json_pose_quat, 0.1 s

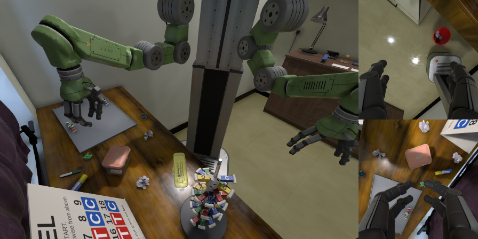R 499 -375 223, 0 1 -100, 99 -11 0, 23, tips 18 -19 147, 18 19 146, -18 19 146, -18 -20 147. L 358 389 156, 0 0 -100, 0 -100 0, 126, tips 18 74 147, 18 -74 147, -18 -74 147, -18 74 147. Base. Camera 840 27 579, -76 -19 -63, -27 96 3
{"right": {"position": [0.499, -0.375, 0.223], "rotation": [0.003, -0.746, -0.666, -0.005], "gripper": 0.023, "thumb": [0.018, -0.019, 0.147], "index": [0.018, 0.019, 0.146], "middle": [-0.018, 0.019, 0.146], "ring": [-0.018, -0.020, 0.147]}, "left": {"position": [0.358, 0.389, 0.156], "rotation": [0.001, 1.000, 0.000, -0.001], "gripper": 0.126, "thumb": [0.018, 0.074, 0.147], "index": [0.018, -0.074, 0.147], "middle": [-0.018, -0.074, 0.147], "ring": [-0.018, 0.074, 0.147]}, "base": [0.000, 0.000, 0.000]}

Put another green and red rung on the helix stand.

{"right": {"position": [0.461, -0.427, 0.201], "rotation": [0.003, -0.767, -0.641, -0.001], "index": [0.018, 0.020, 0.147]}, "left": {"rotation": [0.001, 1.000, 0.000, -0.002]}}
